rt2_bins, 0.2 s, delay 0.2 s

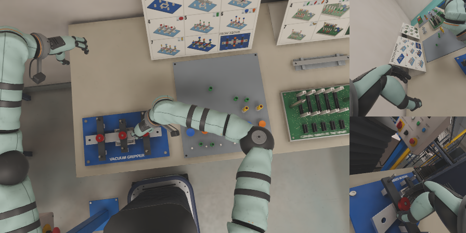R 434 -29 60, 1 -2 -100, -27 96 -2, 31, tips 12 17 105, 21 61 105, 5 61 105. L 662 122 296, 0 0 -100, -49 87 0, 50, tips 13 -8 105, 20 -71 106, 5 -71 106. Base. Camera 308 -125 1042, 17 -2 -99, -15 -99 0

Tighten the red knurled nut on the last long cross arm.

0 128 128 128 128 129 206 156 128 128 128 128 128 128 128 128 128 128 128 128 128 128 128 97 128 128 128 128 128 128 128 128 128 128 128 128
